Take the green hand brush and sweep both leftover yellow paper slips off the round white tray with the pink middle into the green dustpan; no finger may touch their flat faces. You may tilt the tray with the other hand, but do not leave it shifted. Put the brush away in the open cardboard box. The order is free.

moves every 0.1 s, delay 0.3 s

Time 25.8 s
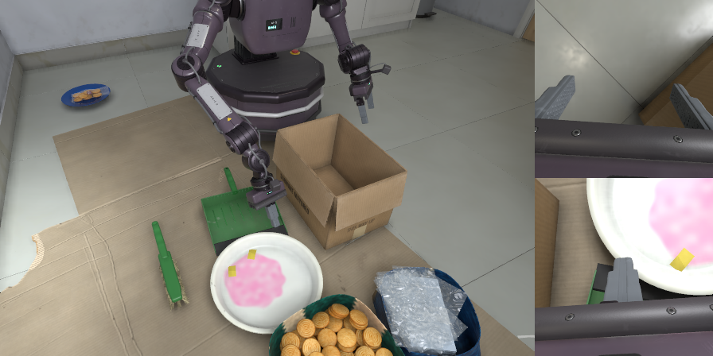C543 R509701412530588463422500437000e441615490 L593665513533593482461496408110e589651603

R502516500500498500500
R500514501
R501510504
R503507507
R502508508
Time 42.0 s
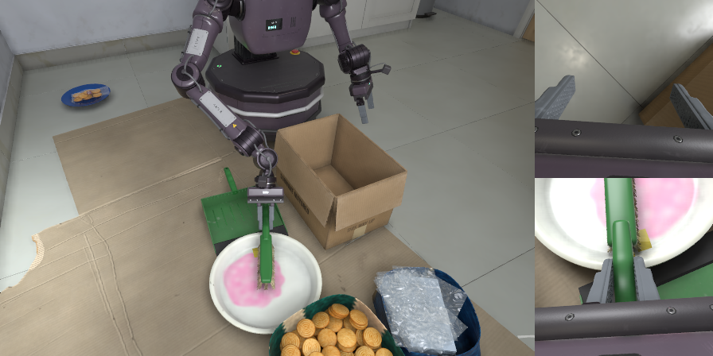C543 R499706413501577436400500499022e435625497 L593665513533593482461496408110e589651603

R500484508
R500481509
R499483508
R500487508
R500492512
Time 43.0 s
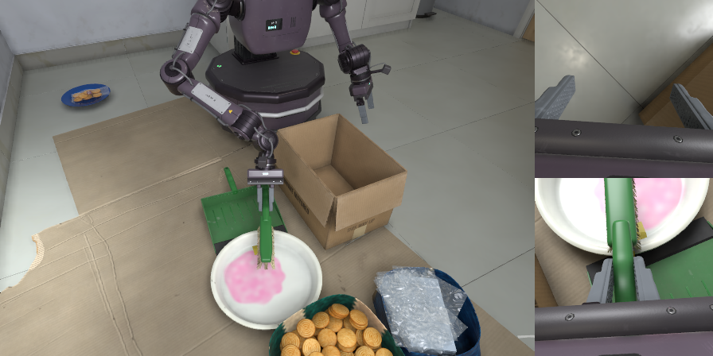C543 R499694422501578437400500498022e427622498 L593665513533593482461496408110e589651603

R509493471
R507496480
R503499490
hold
hold
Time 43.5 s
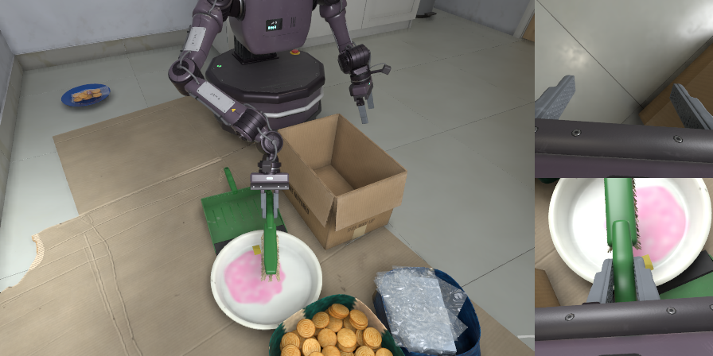C543 R503687407501578438400500498022e437620493 L593665513533593482461496408110e589651603

hold
R500500499
R497503498499498500500
R492510496499494500500
R485518493500489500500
R480524490500485500500
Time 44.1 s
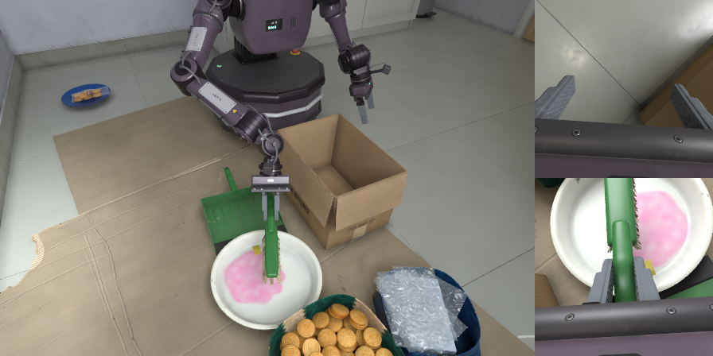C543 R503687406501578438400500498022e437620493 L593665513533593482461496408110e589651603

R481527491499486500500
R485528495499490500500
R491525498499494499500
R496521500
R498514505499499500500
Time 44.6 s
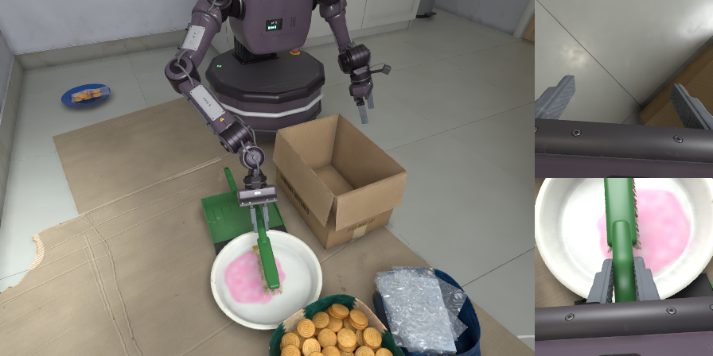C543 R494699402515578440403499476022e432619495 L593665513533593482461496408110e589651603

R497506512
R493504519
R492504524
R492504524
R494504521
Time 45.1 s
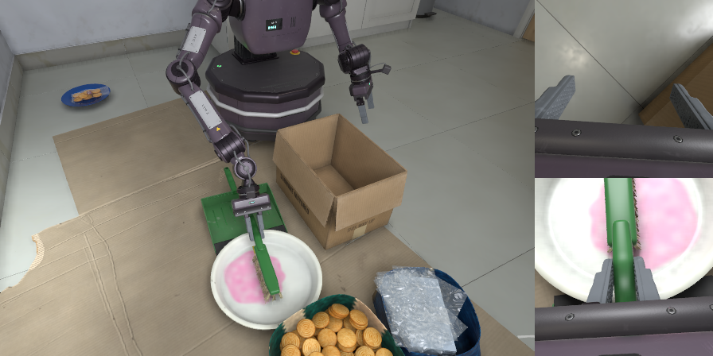C543 R492706405518577439404500472022e429621497 L593665513533593482461496408110e589651603

R495504515
R497504508
R498500505
R498495507
R497488508
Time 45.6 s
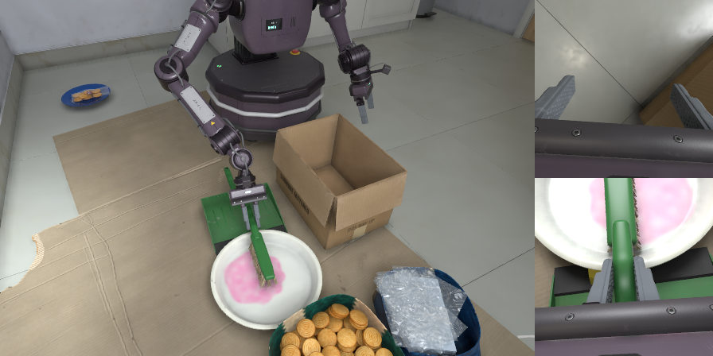C543 R489706414518577439404500472022e421620500 L593665513533593482461496408110e589651603

R498482509
R497482509
R497485508
R497489510
R495493515
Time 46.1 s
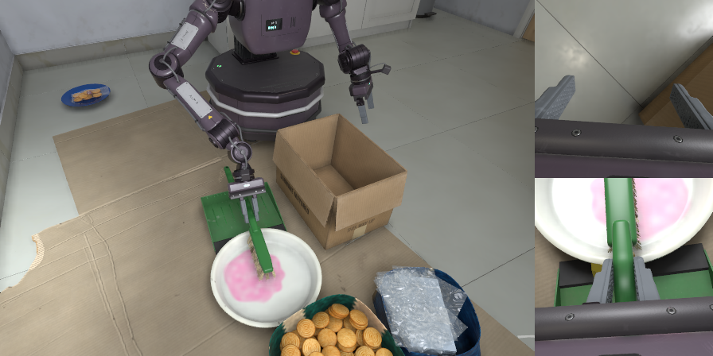C543 R488700418517578440404500472022e416617501 L593665513533593482461496408110e589651603

R499488508
R507475489
R518468480
R529470487
R531476495
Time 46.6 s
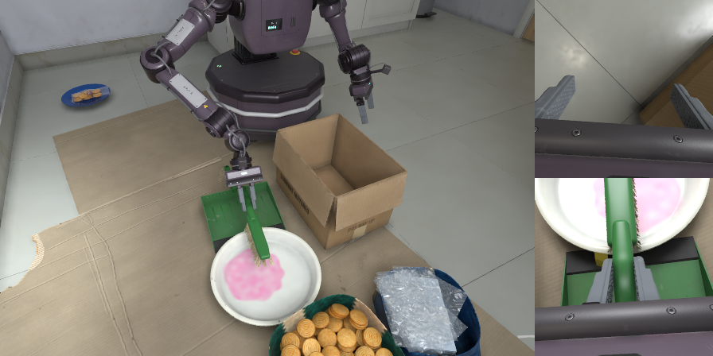C543 R487693423517578440404500472022e412613502 L593665513533593482461496408110e589651603

R525482498
R514491499
R506496500
hold
hold
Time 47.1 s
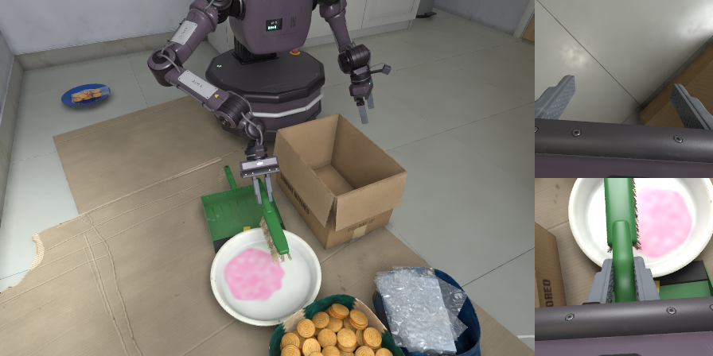C543 R500680418517578440404499472022e421614497 L593665513533593482461496408110e589651603

hold
hold
hold
hold
R500500501
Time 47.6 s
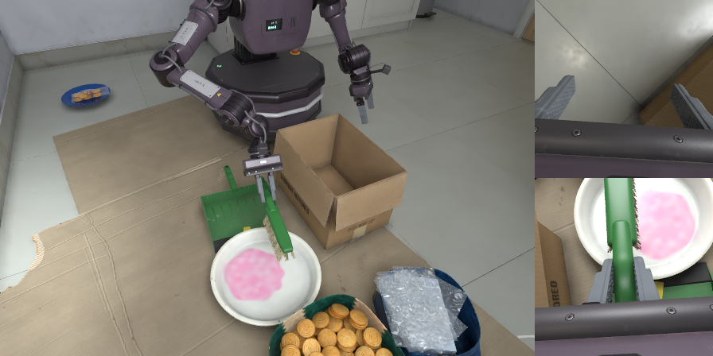C543 R501679418517578440404500472022e421614496 L593665513533593482461496408110e589651603

hold
hold
hold
hold
hold
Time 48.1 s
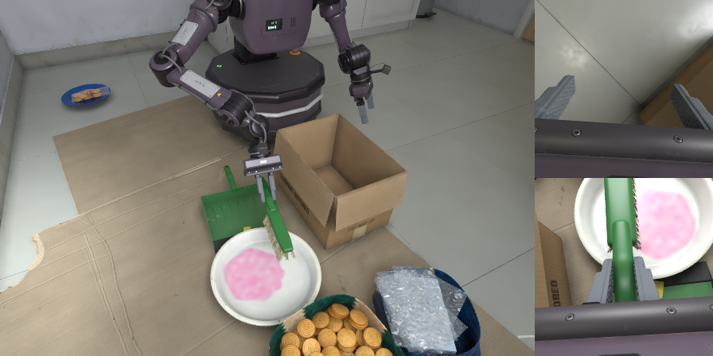C543 R501679418517578440404500472022e421614497 L593665513533593482461496408110e589651603

hold
hold
hold
hold
hold
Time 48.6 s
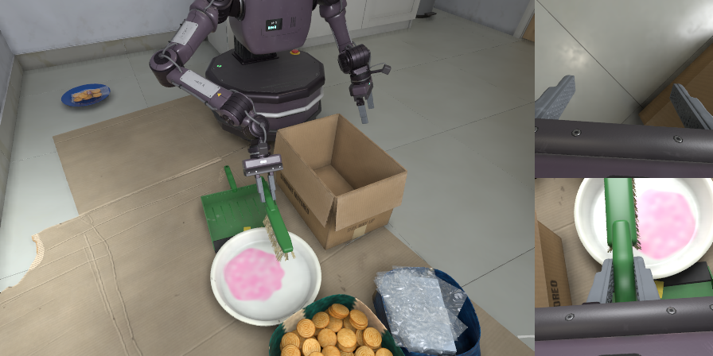C543 R501679418517578440404500472022e421614497 L593665513533593482461496408110e589651603

hold
R498506502497500499500
R495515505495501498500
R493525509494501498500
R492530511493500498500
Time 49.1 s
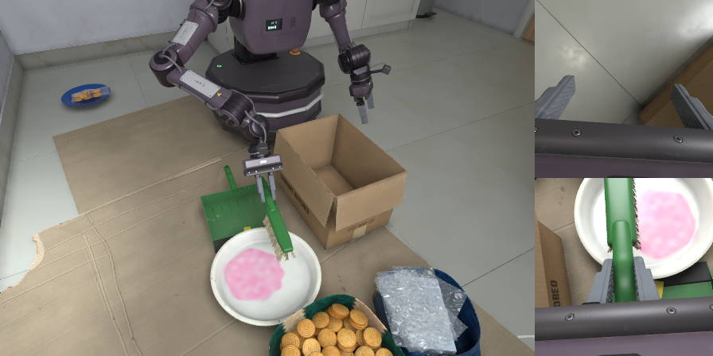C543 R501679418517578440404500472022e420614497 L593665513533593482461496408110e589651603

R493529512493500498500
R494525511494501498500
R497518511
R499514510
R501510508
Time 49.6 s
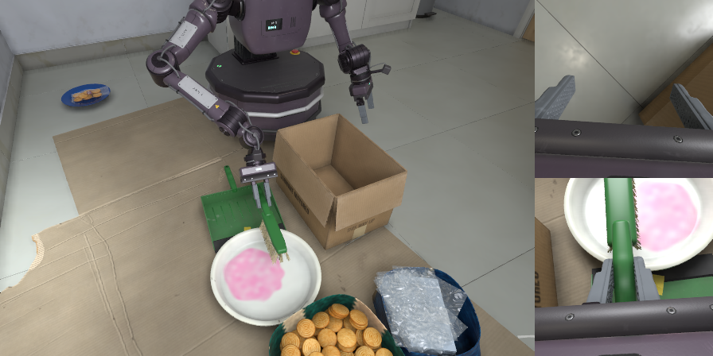C543 R497693423519570431404500473022e416617502 L593665513533593482461496408110e589651603

R500509509
R499509514
R499509518
R499506518
R499505516
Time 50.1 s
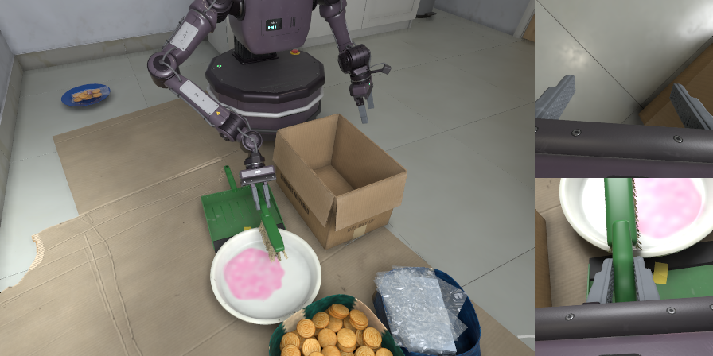C543 R497698428519568429404500474022e415619503 L593665513533593482461496408110e589651603

R499497509
R499486501
R499472492
R500462484e496484494
R501465476
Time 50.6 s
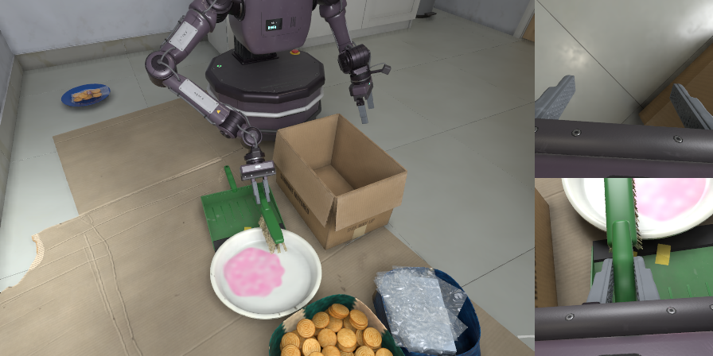C543 R497698435519569430404500473022e412618504 L593665513533593482461496408110e589651603

R500474468
R500484472
R500488480
R500494490
R500498497
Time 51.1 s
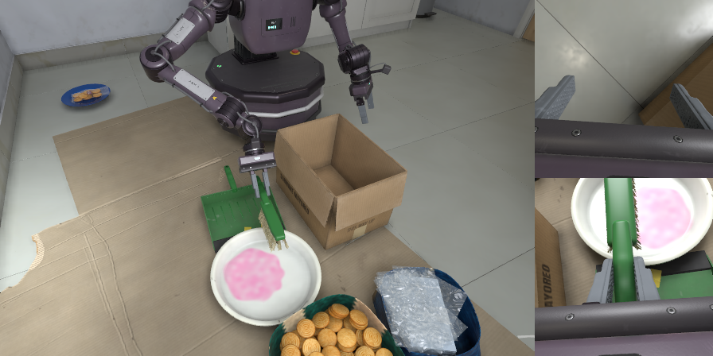C543 R497682423519570431404500473022e413613501 L593665513533593482461496408110e589650603

hold
hold
hold
R501490501500499499500
R503479502500497499500
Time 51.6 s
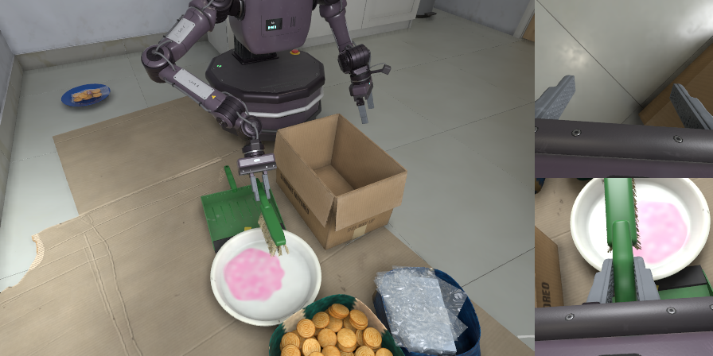C543 R497680420519570431404500473022e414612500 L593665513533593482461496408110e589650603

R505466503500496500500
R506459506501495500500
R507452506502495499500
R508451507502495499500
R511452509502495500500
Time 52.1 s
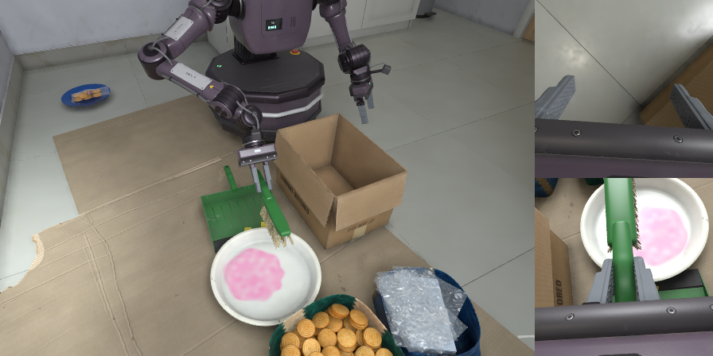C543 R499667421523571433405501468022e412608500 L593665513533593482461496408110e589650603

R516456514502495500500
R525467521501495499500
R534479528501496499500
R538490532501496499500
R539496533500497499500e535501484
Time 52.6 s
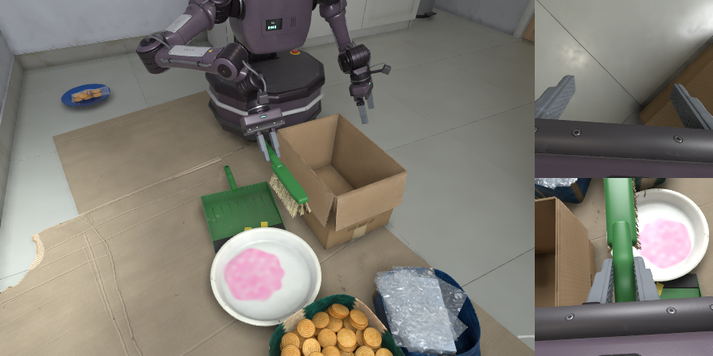C543 R507643429529574440409503459022e415603495 L593665513533593482461496408110e589650603

R539500534501497499500e537492483
R539499534e539483482
R539499534500497499500e539477483
R539499533500497499500e542473485
R536500532501497500500e543472487
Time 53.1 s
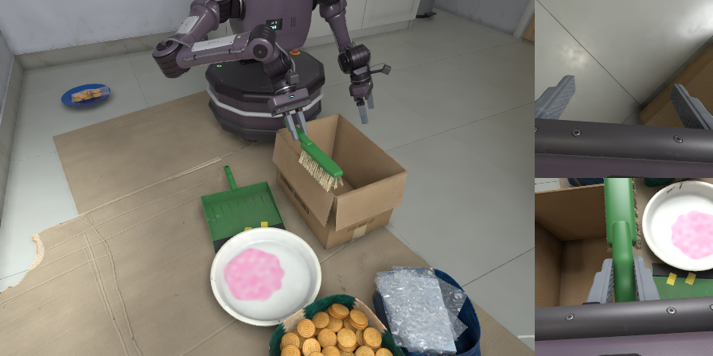C543 R529640447532576443411504455022e432601487 L593665513533593482461496408110e589650603

R533499530e544470490
R526499523500498499500e536473496
R518499515e526481497
R508500508500499499500e516491499
Re509496499
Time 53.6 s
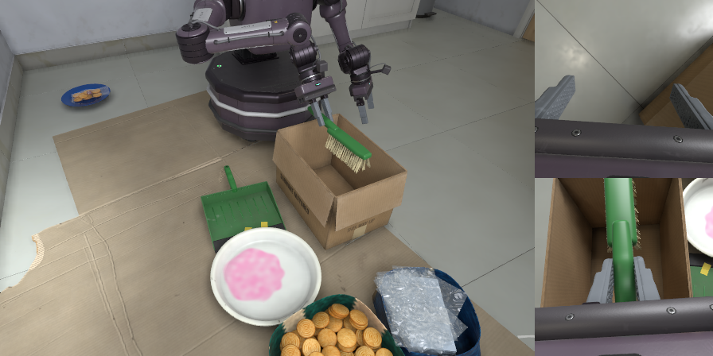C543 R548640463535576446413505451022e450586482 L593665513533593482461496408110e589650603

hold
hold
R500510499503500502500e512495499
R501521498507500505500e517491500
R501531497510500507500e521491500
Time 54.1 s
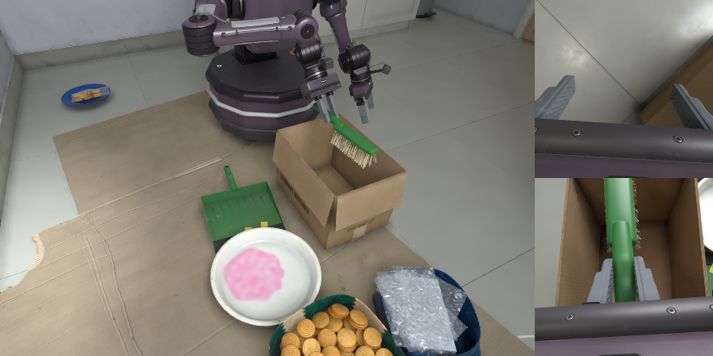C543 R550640465535577447413505450022e453584482 L593665513533593482461496408110e589650603

R501536496511500509500e526497501
R500540496512500510500e529505501
R501541497513500509500
R501543496511500508500
R501545496508499506500
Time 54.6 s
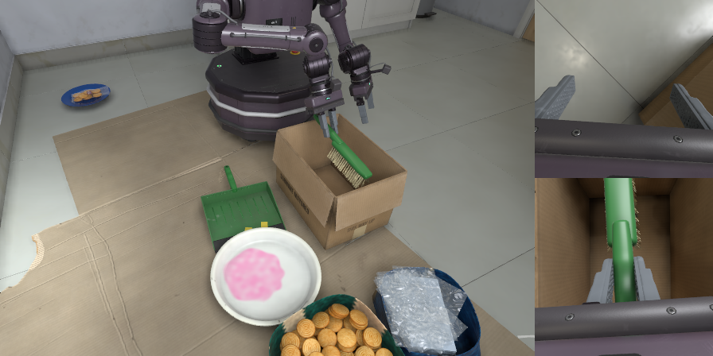C543 R551657463522591464413502451022e461583482 L593665513533593482461496408110e589650603

R502546496504500503500
R502544496
R500537500
R497530504
R495525509
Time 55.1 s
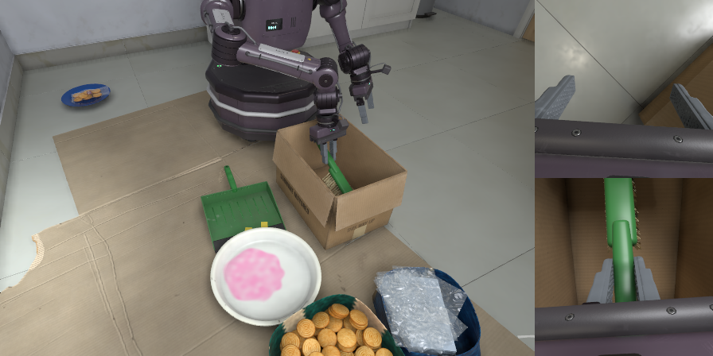C543 R552682461512597477413500451022e472594485 L593665513533593482461496408110e589651603

R492523513
R491524513
R493521511
R494518510
R495515508
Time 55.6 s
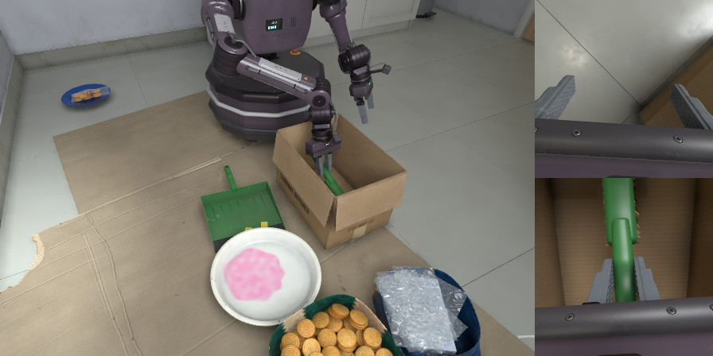C543 R549696466514596475413500451022e470601486 L593665513533593482461496408110e589651603

R496509505
R498504503
R499501501
hold
R499501500502500501528
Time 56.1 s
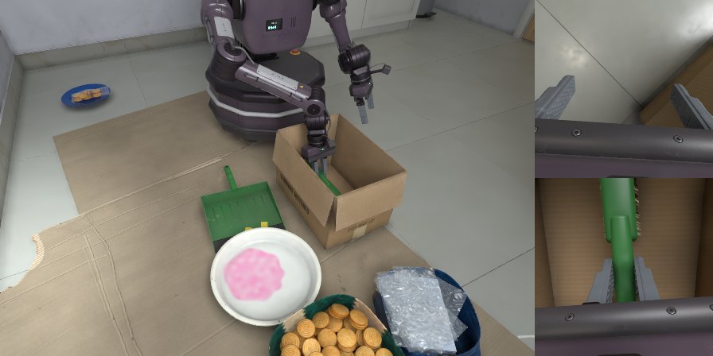C543 R547702469514596475413500451022e469604486 L593665513533593482461496408110e589651603

hold
R500501501502500501500
hold
R500500500
hold
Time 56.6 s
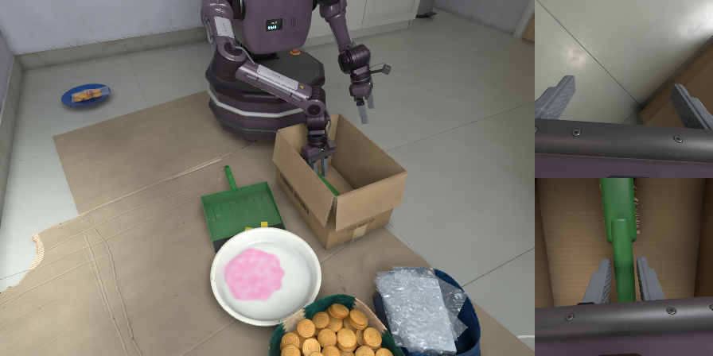C543 R547702469513596477413500451043e470604486 L593665513533593482461496408110e589651603

R500499499
R500491500
R500480500
R499466500
R499457500
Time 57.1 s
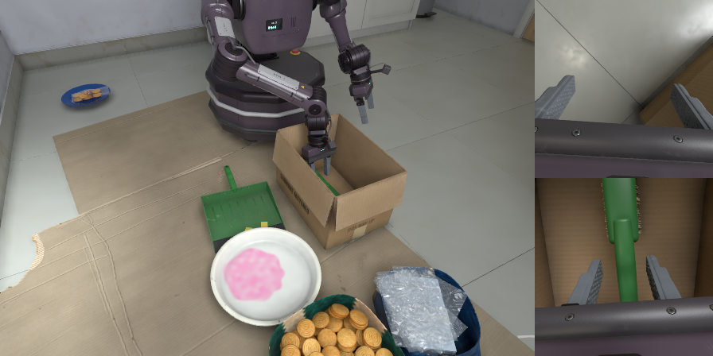C543 R547701469512597478413500451050e470603486 L593665513533593482461496408110e589651603

R500452500
R500450500499500499500
R500449499497500497500e495473496
R500449499495500495500e496460496
R495451498495500495500e492454499
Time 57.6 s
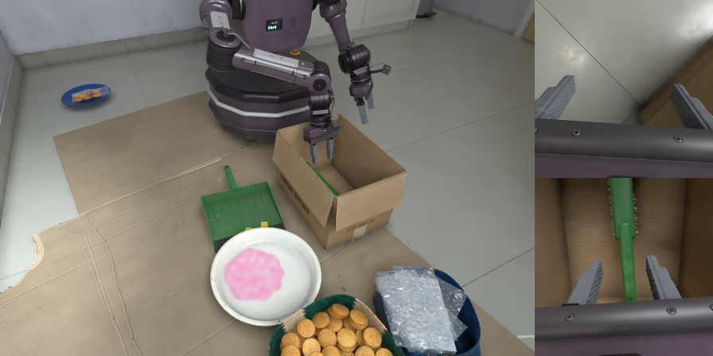C543 R547677469513596477413500451050e465592483 L593665513533593482461496408110e589651603

R486455497496501496500e485458501
R469471497e475474501
R455487497501502501500e466486502
R448499496503503502500
R448501496503503503500e464492506
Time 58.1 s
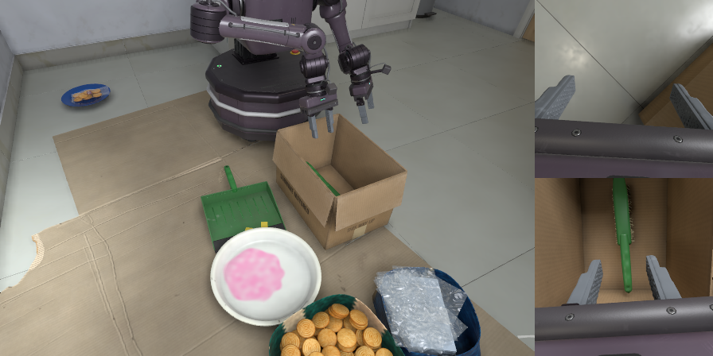C543 R541652468520593469413503452050e454573482 L593664513533593482461496408110e589650603

R447502496503502503500e466488509
R448502496503502503500
R447503497503502503500
R447504496503503503500
R449509496504503503500
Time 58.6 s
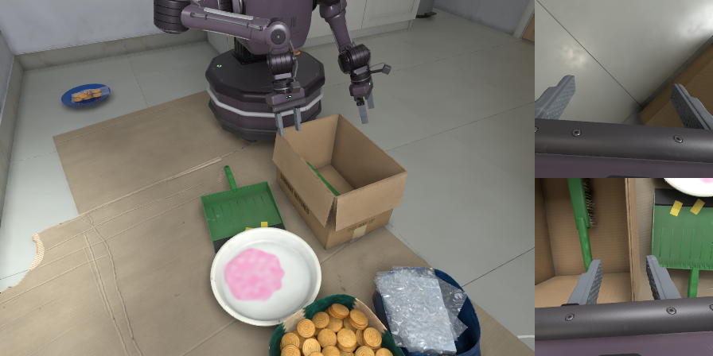C543 R512652466514595473410501456050e429570487 L593665513533593482461496408110e589651603

R451517497505503504500
R457527498506503504500
R464536499507503503503e492507505
R471544500508502503500
R476546500509502503505
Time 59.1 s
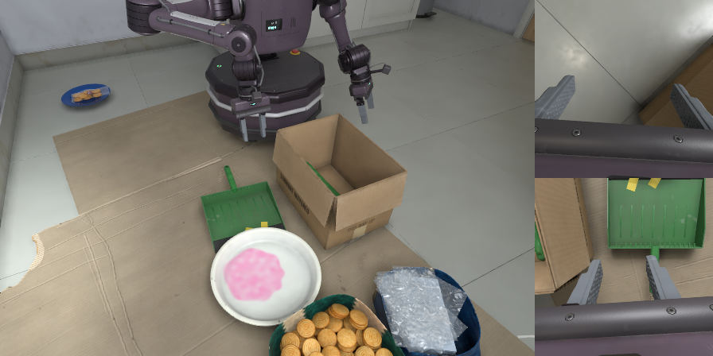C543 R485659464507598481408499461050e410576496 L593665513533593482461496408110e589651603

R479547501509503503500
R482543501507502502500
R486533500505501501500
R490523500504501501500
R495512500502501501500
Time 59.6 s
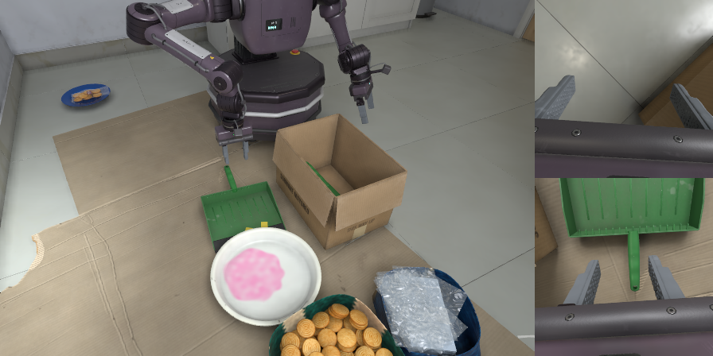C543 R472683464501600496406500465055e411582495 L593665513533593482461496408110e589651603

hold
hold
R500510500
R500521500
R500532500500501500500
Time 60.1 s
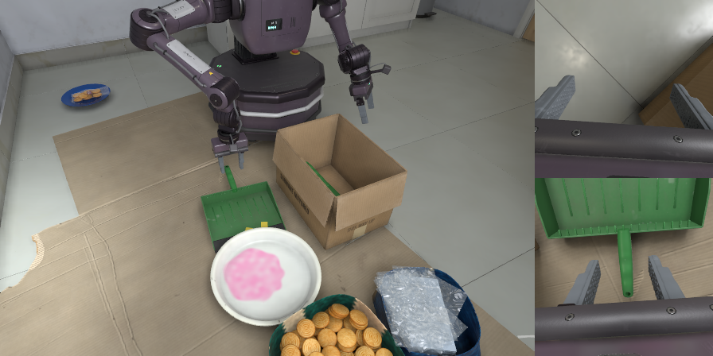C543 R469689464500600500406500466055e412584494 L593665513533593482461496408110e589651603

R501538500e516509491
R501538500
R500532500
R500527500
R500521500
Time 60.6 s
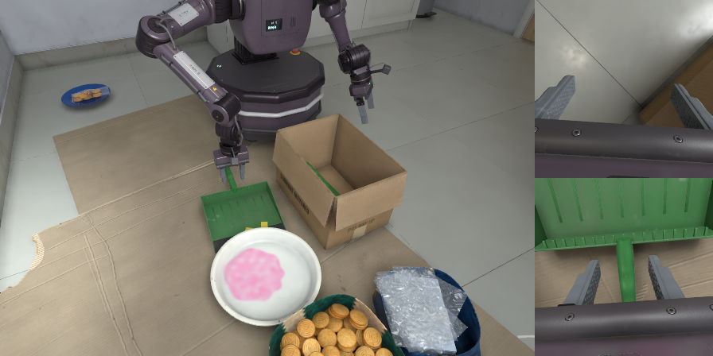C543 R470705464500600500406500467055e419590491 L593665513533593482461496408110e589651603

R500512500
hold
hold
R500501500500500500460
R500501500500500500460
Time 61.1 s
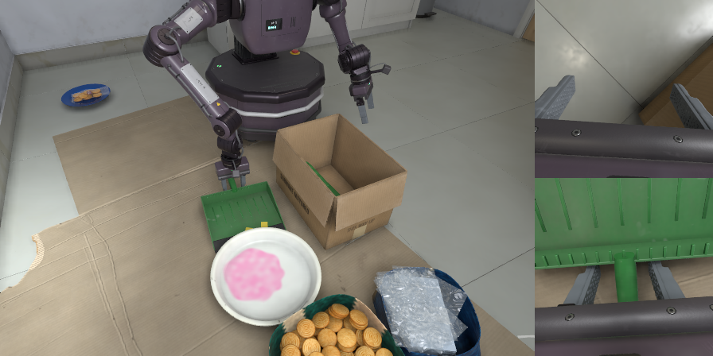C543 R470714464500600500406500467055e422595490 L593665513533593482461496408110e589651603

R500501500500500499460
hold
R500501500500500500460
hold
hold
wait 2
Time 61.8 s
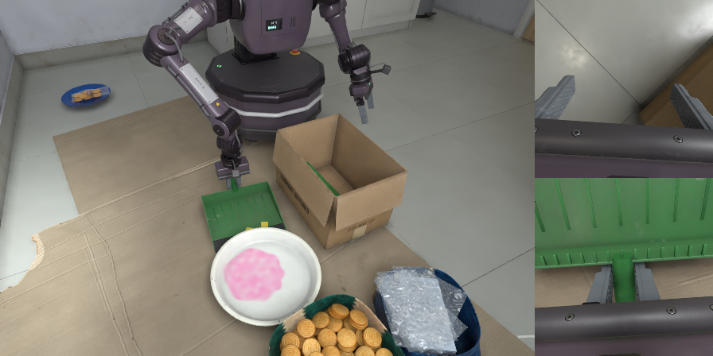C543 R470714464500600500406500467022e422594490 L593665513533593482461496408110e589651603

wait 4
R501501496
R503501492
R504501490
R503501492
R499501503499500499500
R495500514498500499500
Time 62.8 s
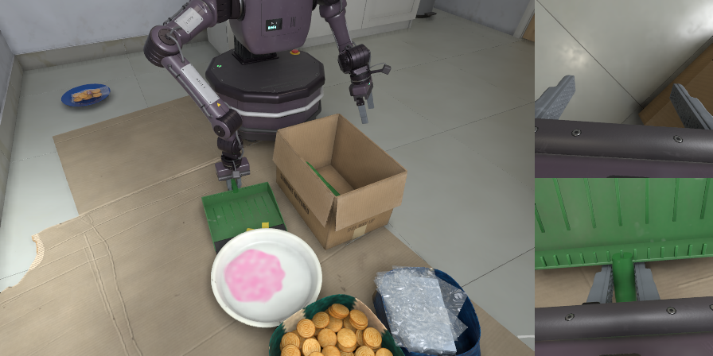C543 R471714462500600500406500467022e423595489 L593665513533593482461496408110e589651603

R492500522498500499500
R491500524498500499500
R492500522498500499500
R494498518497500499500
R497492510494500498500
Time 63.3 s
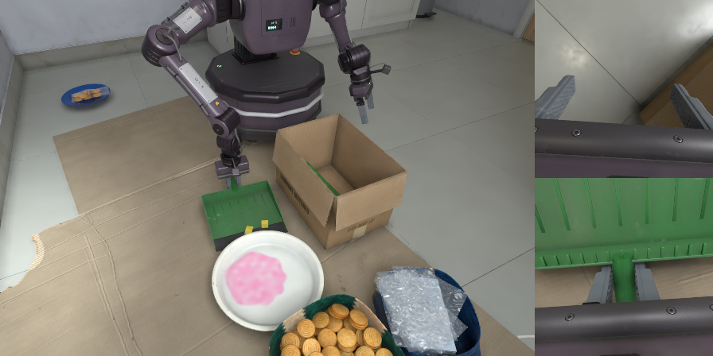C543 R468714469501600498406500467022e417594492 L593665513533593482461496408110e589651603

R499485502491500497500
R500477498487500495500
R501473498484500494500
R502475496483500493500
R502481495483500493500
